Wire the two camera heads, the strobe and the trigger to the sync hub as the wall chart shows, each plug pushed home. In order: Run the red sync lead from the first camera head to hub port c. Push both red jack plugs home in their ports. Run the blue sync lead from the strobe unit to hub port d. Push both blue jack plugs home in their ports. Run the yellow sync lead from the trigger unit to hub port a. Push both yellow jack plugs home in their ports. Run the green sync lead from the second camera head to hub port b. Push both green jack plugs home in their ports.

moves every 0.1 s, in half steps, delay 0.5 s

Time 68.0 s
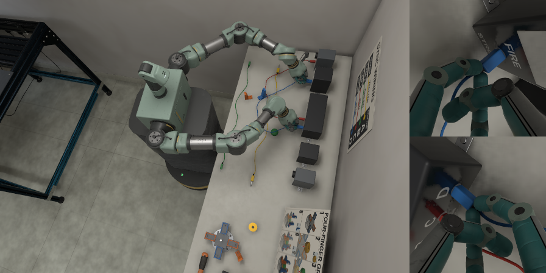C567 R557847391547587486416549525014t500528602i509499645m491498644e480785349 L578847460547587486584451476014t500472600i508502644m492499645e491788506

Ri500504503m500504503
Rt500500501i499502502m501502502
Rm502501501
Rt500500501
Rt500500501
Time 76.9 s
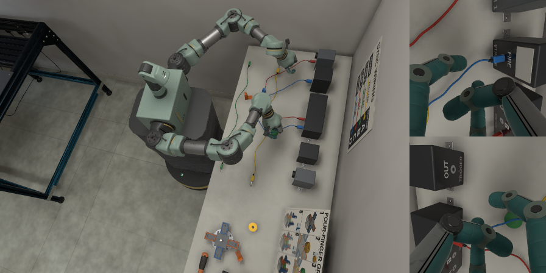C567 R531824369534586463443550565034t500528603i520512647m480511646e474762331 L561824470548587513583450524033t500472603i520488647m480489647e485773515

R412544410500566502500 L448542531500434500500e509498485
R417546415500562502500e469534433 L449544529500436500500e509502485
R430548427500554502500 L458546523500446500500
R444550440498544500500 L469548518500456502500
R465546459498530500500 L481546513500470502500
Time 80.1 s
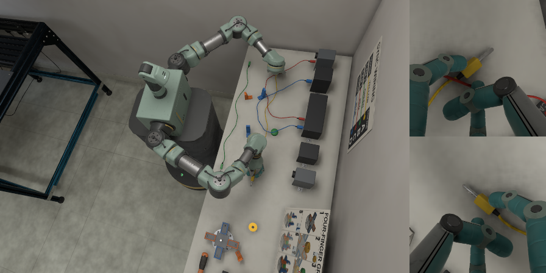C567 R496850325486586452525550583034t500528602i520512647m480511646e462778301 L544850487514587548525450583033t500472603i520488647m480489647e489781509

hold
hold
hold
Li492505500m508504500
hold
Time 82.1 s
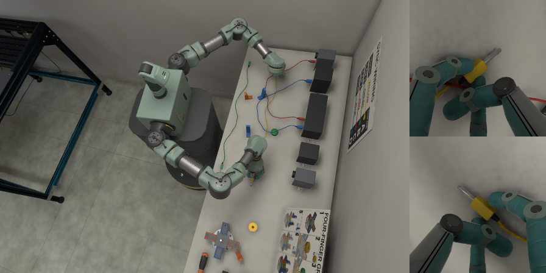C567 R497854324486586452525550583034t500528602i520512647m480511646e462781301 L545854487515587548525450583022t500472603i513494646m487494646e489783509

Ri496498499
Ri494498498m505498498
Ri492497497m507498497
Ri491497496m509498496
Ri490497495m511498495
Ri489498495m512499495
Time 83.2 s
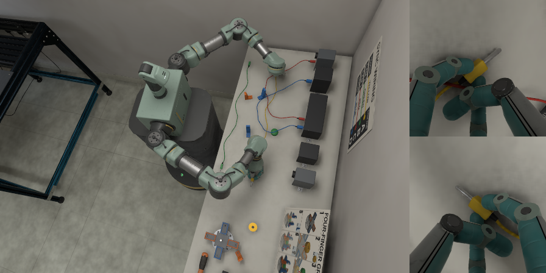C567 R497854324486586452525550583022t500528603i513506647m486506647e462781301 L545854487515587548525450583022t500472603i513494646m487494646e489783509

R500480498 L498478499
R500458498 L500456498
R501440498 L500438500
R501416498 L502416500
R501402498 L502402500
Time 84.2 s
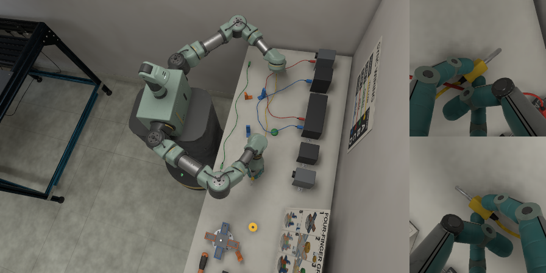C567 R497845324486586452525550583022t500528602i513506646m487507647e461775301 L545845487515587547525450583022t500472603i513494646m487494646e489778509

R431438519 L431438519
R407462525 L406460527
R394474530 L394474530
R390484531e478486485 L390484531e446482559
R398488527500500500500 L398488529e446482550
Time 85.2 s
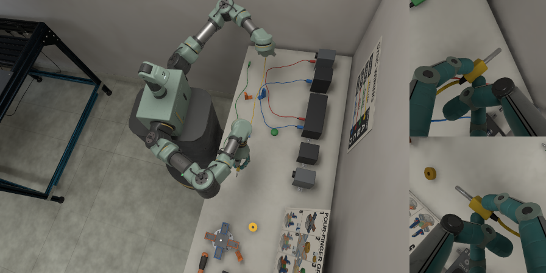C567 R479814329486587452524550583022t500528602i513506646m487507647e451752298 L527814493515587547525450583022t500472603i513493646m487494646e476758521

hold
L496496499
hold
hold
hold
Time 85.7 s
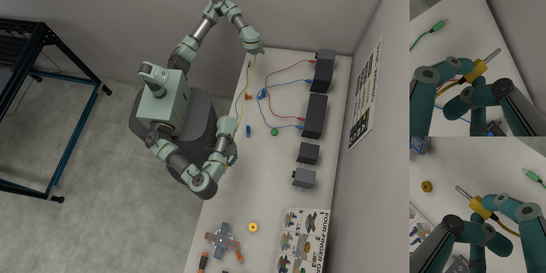C567 R467813333487587452524550583022t500528602i513506646m487507647e450751296 L515813496515587547525450583022t500472603i513493646m487494646e469756528

hold
hold
hold
hold
hold
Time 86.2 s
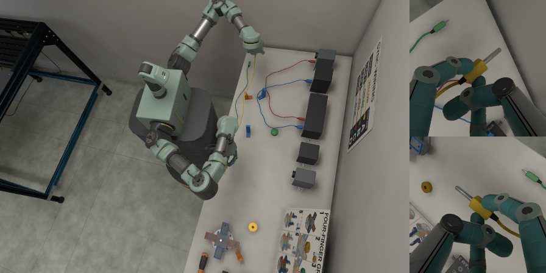C567 R467813333486587452524550583022t500528603i513506646m487507647e450751296 L515813496515587548525450583022t500472603i513493646m487494646e469756528

hold
hold
L500496498
R505490503500494500500 L504490491500504500500
R516482506500488500500 L510480481500512500500
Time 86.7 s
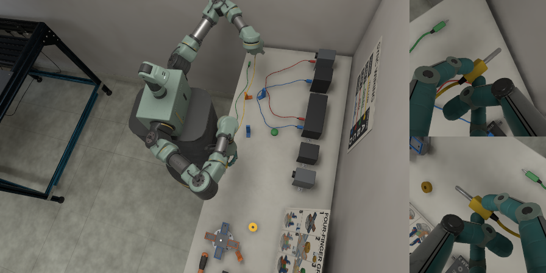C567 R467813333486587452524550583022t500528602i513506646m487507647e450751296 L515813496515587548525450583022t500472603i513493646m487494646e469756528

R534464512500478500500 L520464464500522500500
R552450518500468500500 L531448449500534500500
R570434524502456500500 L543432434500544500500
R583424527502448500500 L551422424500552500500
R590416529501444498500 L555416414500556500500
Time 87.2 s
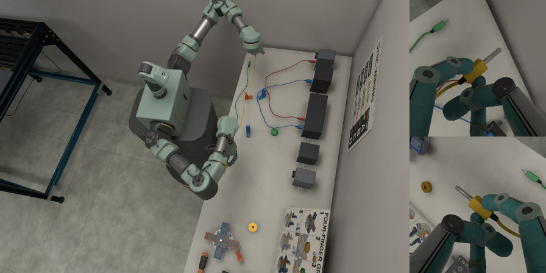C567 R467813333486587452524550583022t500528603i513506646m487507647e450751296 L515813496515587548525450583022t500472603i513493646m487494646e469756527

R592414531500444498500 L557412412500558498500
R592414531500444498500 L557414412500558498500
R592418531500442500500 L557418414500558498500
R590428531500442500500 L555428414500558500500
R590442531500442498500 L555440412500558500500
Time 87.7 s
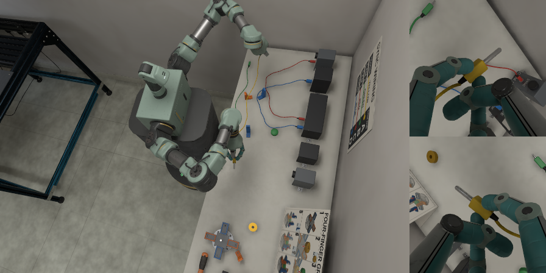C567 R479802337498587451502550587022t500528602i513506646m487507647e450741303 L523802485526587542545450574022t500472603i513493646m487494646e472750521

R588458532501442498500 L553458413500558498500
R588472532501442498500 L553472415500558498500
R586484532502442500500 L551482415500558498500
R586488532500442500500 L551486415500558498500
R586490532500442498500 L551490415500558498500
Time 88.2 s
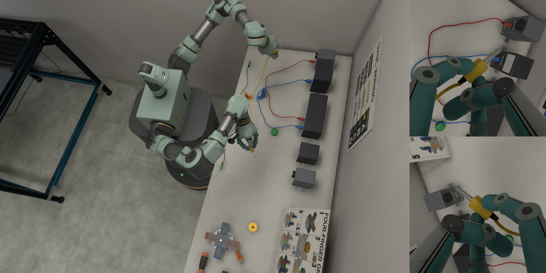C567 R500785344518587454467549580022t500528602i513506646m487507647e449730313 L536785467541587528572450549022t500472603i513493646m487494646e476741510

R584492533500442498500 L550492418500558498500
R579502530501446498500 L546502421500554500500
R572518525502452500500 L542516430500548500500
R556544519502464500500 L534542444500538498500
R542570512500474500500 L525570459498528499500
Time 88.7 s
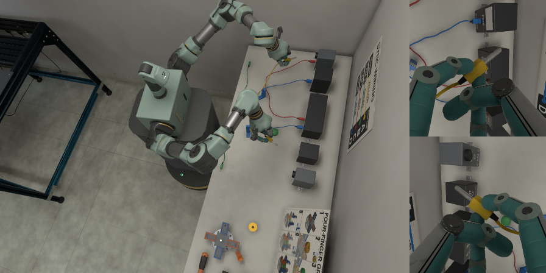C567 R520779351535588466436548560022t500528603i513506646m487507647e453732317 L548779448549587509586451515022t500472603i513493646m487494646e482741501

R524598506500484498500 L517598477498516499500
R513616503 L510618489
R506628499 L505628497
R501632498 L501634496
R501634498 L501634498
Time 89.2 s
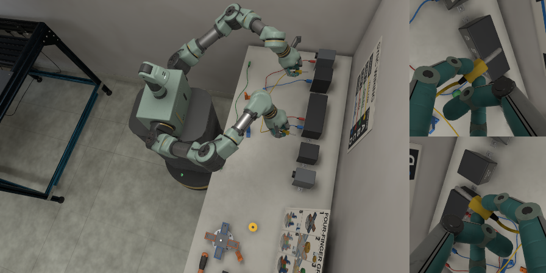C567 R537782358545588482419548533022t500528602i513506646m487507647e460739320 L559782431548587490585451482022t500472603i513493646m487494646e488746492

R501634498 L500634498
R501626498 L500626498
R500616498 L500618498
R500600498 L500602500
R498586500 L500586500
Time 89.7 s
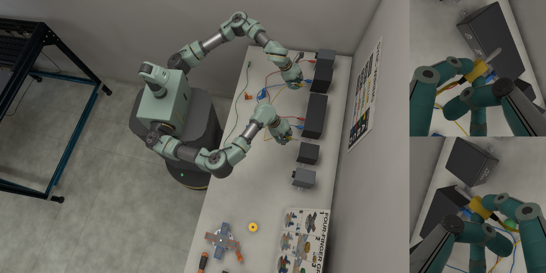C567 R541806359546587485417549527022t500528602i513506646m487507647e465753316 L562806428548587486583450476022t500472603i513493646m487494646e493761494

R498566500 L498566499
R498550499 L498550499
R498532499 L498534499
R498522499 L498520500
L498508499
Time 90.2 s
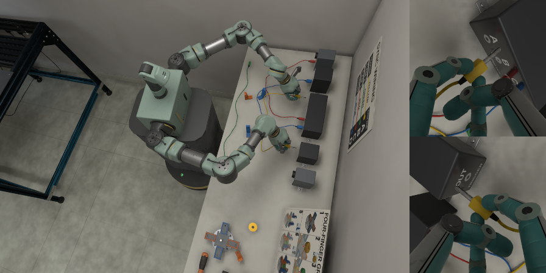C567 R542833358546587485417549527022t500528602i513506646m487507647e469769315 L562833428548587486583450476022t500472603i513493646m487494646e496776495

L498502499
hold
hold
hold
hold
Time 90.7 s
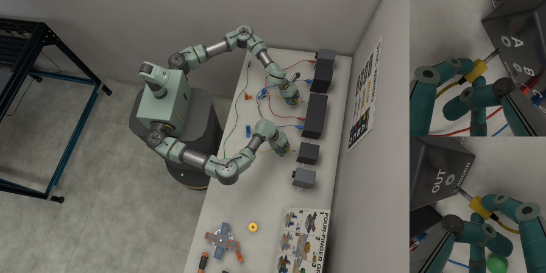C567 R542844358546587485417549527022t500528602i513506646m487507647e470777315 L563845428548587486583450476022t500472603i513493646m487494646e496783495

hold
hold
R503498497500500502500 L504496499
R509500496 L510498498
R513500495 L514498497
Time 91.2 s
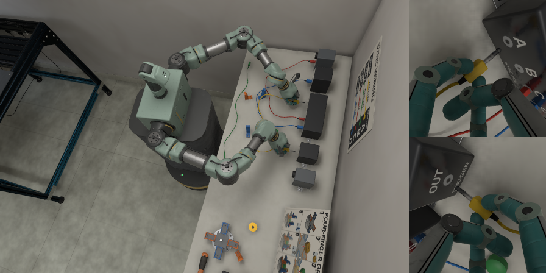C567 R542845358546587485417549527022t500528603i513506646m487507647e470777315 L563845428548587486583450476022t500472603i513493646m487494646e496784495

R513500495 L513498495
R511496495 L511496495
R509496496 L509496496
R510496498 L510496498
R511498495 L511496495
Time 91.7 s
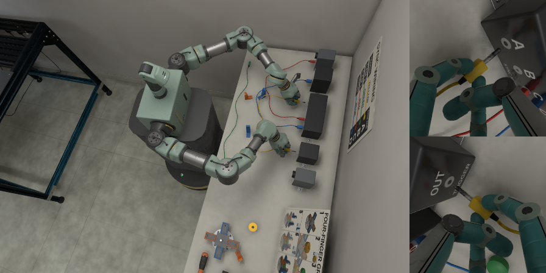C567 R543845358545588485416548527022t500528602i513506646m487507647e470777315 L564845428548587486583450476022t500472603i513493646m487494646e496784494

R513498495 L513498495
R515498494 L515498494
R517496494 L515496494502502500500
R515496494 L515496494
R511496495 L511496495
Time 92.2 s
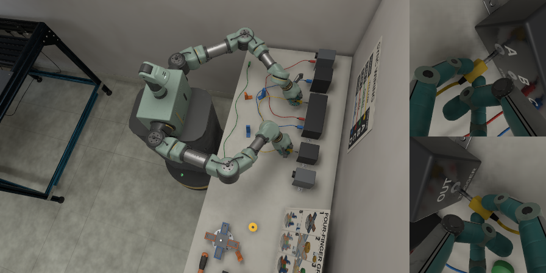C567 R546845357545588485416548527022t500528603i513506646m487507647e471778316 L567845427548587486583450476022t500472603i513493646m487494646e497784492

R507498496
hold
Ri497498500m501497500
Ri495498500m501496499 Li498502500m501501500
Ri493497499m502494499 Li497503500m502501500
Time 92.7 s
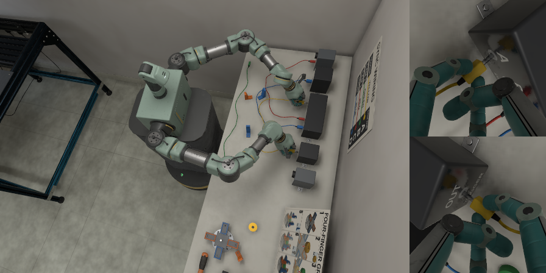C567 R549845356545588485416548527023t500528602i514508647m488508647e472779318 L570845426548587486583451475023t500472603i513492646m487493647e498784489

Ri491496498m505495498 Li495504500m503502500
Ri491496496m508496497 Li493505499m505503500
Ri491496494m511498495 Li491505497m507503498
Li503498499m496497499
Li508494499m492494499
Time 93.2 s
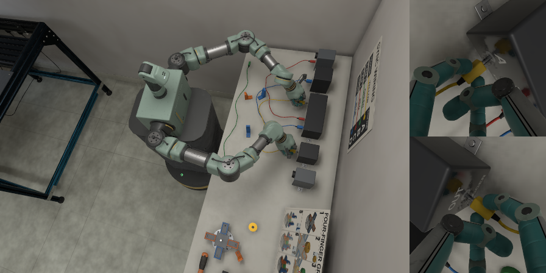C567 R550845356545588485416548527024t500528603i513507648m486507648e472779318 L570845426547587486583451475024t500472603i514492647m487492647e498785488

Ri499502499m504504499 Li508494499m492493499
Ri498502499m505505499 Li507494499
Ri496502499m507506498 Li502498500m499499500
Ri493501498m508504497 Li499500500m501501500
Ri491499497m509503497
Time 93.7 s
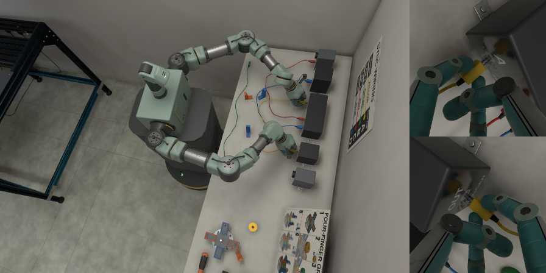C567 R550845356545588485416548527022t500528602i513506647m486505647e472779318 L571845426548587486583450475025t500472603i515493648m485492647e498785488

Ri489497496m510500496
hold
Lm500501500
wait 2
Ri497498499m502497500
Ri496497498m504496499
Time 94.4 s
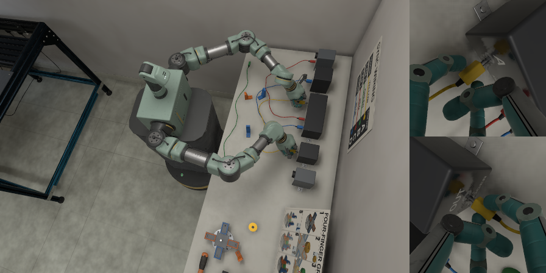C567 R551845356546588485416548527024t500528602i514508647m487509647e472779318 L571845425548587486583450475034t500472603i520488647m480488647e498785488

Ri503502499m497501500
Ri507506499m494506499
Ri507508499m493508499
Ri506505500m494506499
Ri502501501m498501500
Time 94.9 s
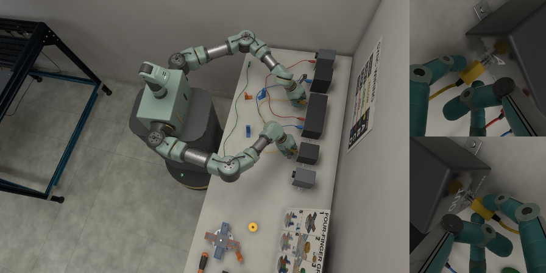C567 R550845356545588485416548527024t500528603i514507647m486507648e472779318 L571845425548587486583450475034t500472603i520488647m480489647e498785488

Ri499498500
Rm501498500
hold
hold
hold
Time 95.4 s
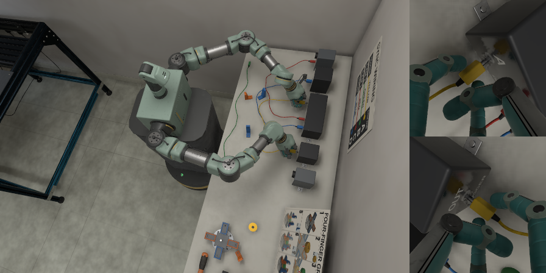C567 R550845356545588485416548527036t500528602i521513646m479513646e472779318 L571845425548587486583450475033t500472603i520488647m480489647e498785488

hold
R492498502 L492498502
R486500503500498498500 L484498504
R477504506 L475500506
R471504507499496496500 L467502508
R469504508 L469502508
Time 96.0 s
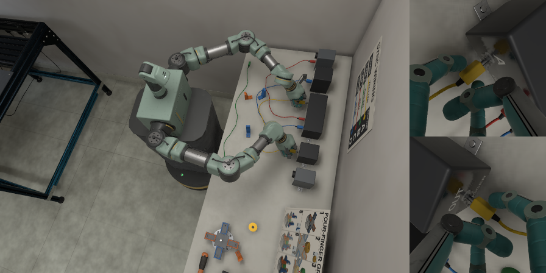C567 R551845356545588485416548527034t500528602i520512646m480512646e472779318 L571845425548587486583450475033t500472603i520488647m480489647e498785488

R475504506 L475502506
R484502504500498498500 L484500502
hold
R496498499 L496498501
hold
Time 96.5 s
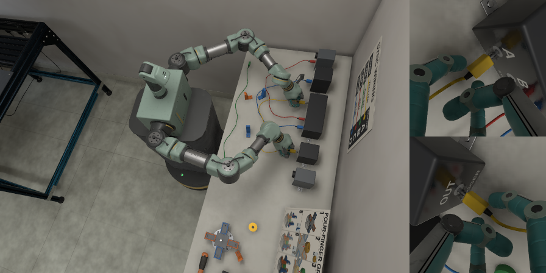C567 R547846357547587486417549525034t500528603i520512646m480512646e471779317 L567846427548587486583450475034t500472603i520488647m480489647e497785491

hold
hold
hold
Li492505500m508505500
Li489506499m511506499
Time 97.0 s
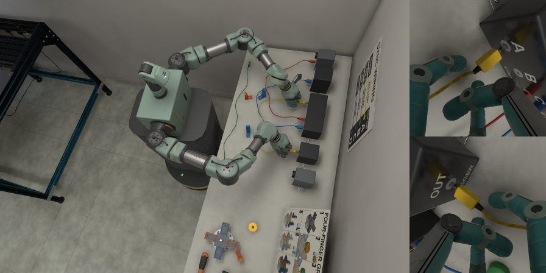C567 R545847358548587486417550524034t500528603i520512646m480512646e470779315 L565847427548587486583450475033t500472603i520488647m480489647e497785493

Li488507498m511506498
Li489506497m511506497
hold
Li494504497m512506496
Li489506495m515507494
Lt500500499i485508491m516507492
Lt500500498i481508489m519507488
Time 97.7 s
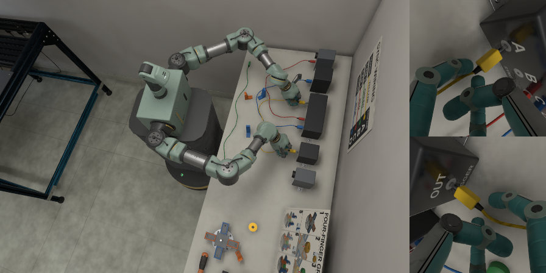C567 R545847358548587486417550524034t500528603i520512646m480512646e470779315 L565847427548587486583450475019t500472603i511493647m489494646e497785493

Li480506488m518504489
Li479504488m518501490
Li478502488m518499490
hold
hold
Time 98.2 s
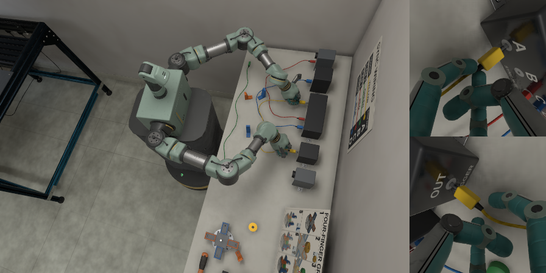C567 R545847358548587486417550524034t500528602i520512646m480512646e470779315 L564847427548587486583451475014t500472602i510497647m493498647e497785493

Ri490494500m510494500
hold
Ri489494499m511494499
Ri490494497m510494497
hold
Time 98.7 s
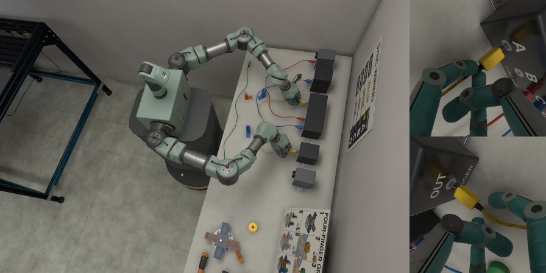C567 R545847358548587486417550524034t500528602i520512646m480512646e470779315 L565847427548587486583450475014t500472601i509496647m493497646e497785493

Ri488493495m508495497
Ri484492492m512493494
Ri483493490m516492492
Rt500500499i481493488m518493490
Rt500500498i480495488m520495488
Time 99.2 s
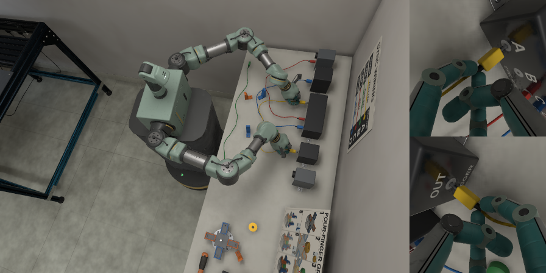C567 R545847358548587486417550524018t500528603i510505647m490506647e470779315 L565847427548587486583450475014t500472601i508496647m493497646e497785493

Ri479497487m521496487
hold
hold
hold
R505496497 L504496499
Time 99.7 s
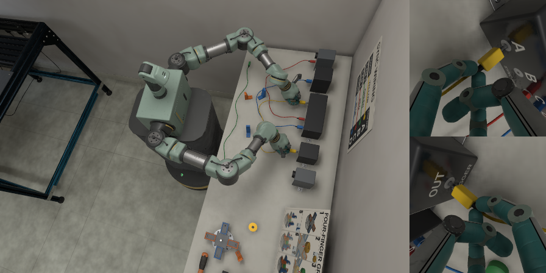C567 R544847358548587486417550524014t500528602i508502646m491502646e470779315 L565846427548587486583450475014t500472601i508496646m493497646e497785493

R511496495 L510496498
R517496494 L515496494
R521496493 L519496493500500498500
R523496492 L522496490
R525498492 L525496492
R525498492 L525498492t500500502i493511494m507509494
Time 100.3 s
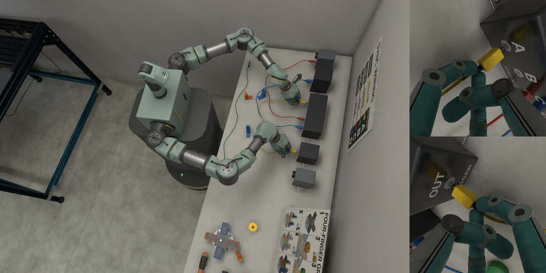C567 R544847358548587486417550524014t500528601i508502646m492503646e470779315 L565847427548587486583451475014t500472601i508495647m493497646e497785493

R520500491 L525498492i489518490m510515491
R517498492 L521500493m512520488
R511498495 Lt500500499m513518488
R505498497t500500502i494495497m506494497 L505496497t500500498i489511492m514515488
R501498498i491491494m509490494 L501494498m515512488
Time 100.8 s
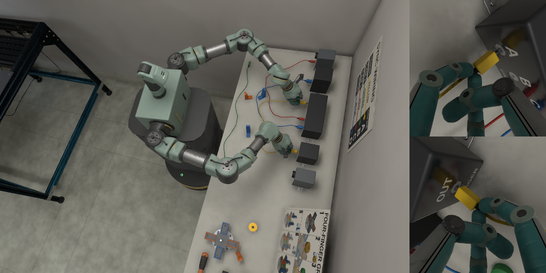C567 R547846357547587486417549524016t500528601i508506647m492506646e471780316 L567846427547587486584451475020t500472601i508489647m492490647e497785490

R500500498i487487490m513487491 L500494498
R496498499i484486488m515487488 L498492499
Rt500500499i484488488m517489488
Rt500500498i482491488m519493487
hold
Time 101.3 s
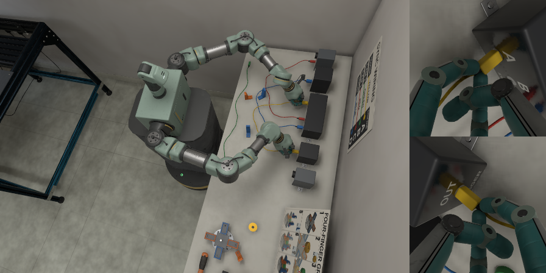C567 R548846357547587486417549524017t500528602i509506647m492506647e471780317 L569847426547587486584451475014t500472601i509499645m491500645e498786489

hold
hold
hold
Li509495500m491495500
hold
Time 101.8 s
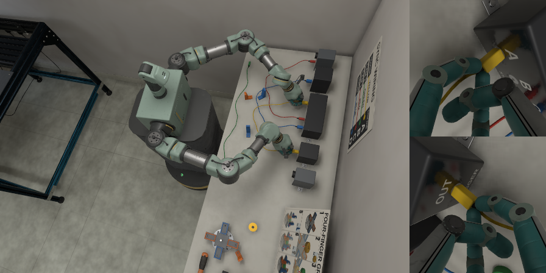C567 R547847357547587486416549524014t500528601i509500645m492499645e471780316 L568847426547587486583451475015t500472601i510502645m492503644e498786490

Li509495499m491495499
Lt500500501i509494500m489493501
Li502494501m495494503
L496498501t500500501i498495502m499495503
Lt500500501m503497503
Li497499501m503498501
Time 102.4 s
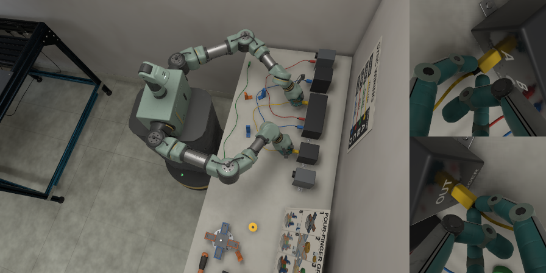C567 R547847357547587486417549524014t500528601i509501645m492499645e471780316 L569846426548587486583450475022t500472601i516499644m486499643e498785490

Li498499501m502499501
hold
hold
hold
hold
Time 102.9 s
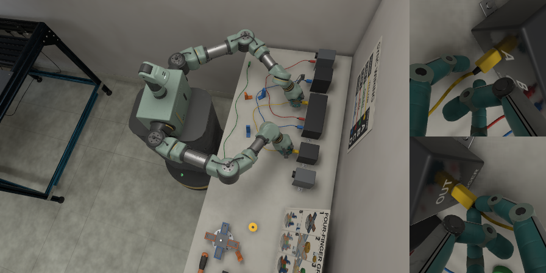C567 R547847357547587486417549524014t500528601i509501645m492499645e471780316 L568846426548587486583450475029t500472602i518491646m482492646e498785490

L498498500
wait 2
Ri508505500m491505500
hold
Rt500500501i509504499m491505499
Ri509505500m489507501
R496498499t500500501i503504501m496505502
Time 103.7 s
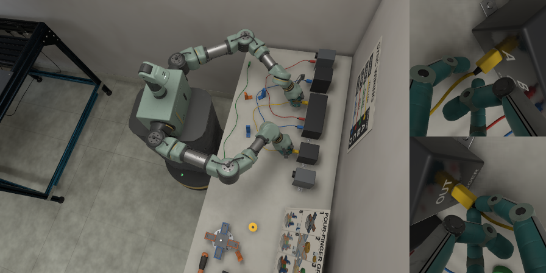C567 R547847357547587486417549524014t500528601i509501645m492499645e471780316 L568847426548587486583450475028t500472602i517491647m483491647e497785490

Rt500500501i500503502m500504502
Ri498502502m503502502
Ri498501501
hold
hold
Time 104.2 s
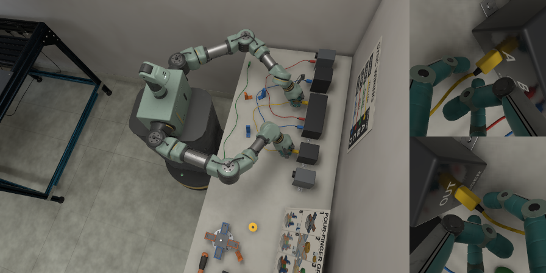C567 R548847357548587486417550524030t500528601i519507644m481506644e471780316 L569847426548587486583450475028t500472602i517491647m483491647e497785490

hold
R494486501 L496486499
R490472502 L492470502
R484446504e500488498 L486446503e498466507
R479424505e492454494 L479424505
R475400506 L473402507
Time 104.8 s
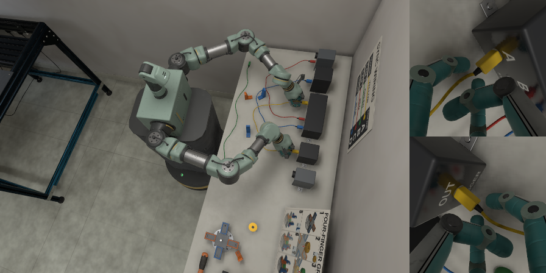C567 R548847357548587486417550524029t500528602i517509646m483509647e471780316 L569847426548587486583450475028t500472602i517491647m483491647e497785490

R471386507 L469386508
R471388507 L469388508
R473400507 L473398507
R479424505 L478424503
R484446504 L486444503
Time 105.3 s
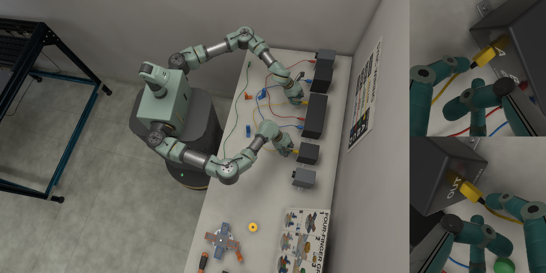C567 R546840357548587486417550524029t500528602i517509646m483509647e470776315 L567840427548586486583450475028t500472602i517491647m483491647e497780492

R490468502 L490470502
hold
hold
hold
L498496499
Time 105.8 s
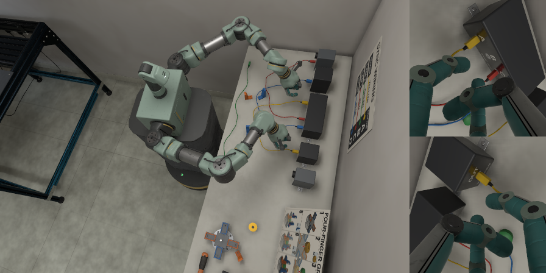C567 R541819359548586486417550524029t500528602i517509646m483509647e467761314 L562818428549586486583450475028t500472602i517491647m483491647e494768496

hold
hold
B499499501
B495493507
B488483515
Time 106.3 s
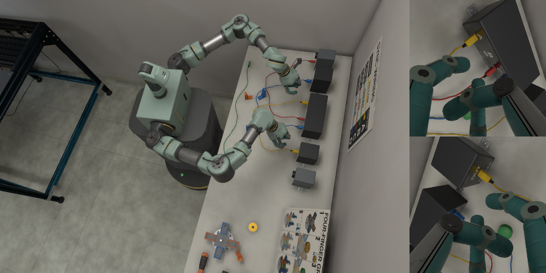C567 R540815359548587486417550524029t500528602i517509646m483509647e466759314 L561815429548587486583450475028t500472602i517491647m483491647e494766496

B483476521
B485479518
hold
hold
hold
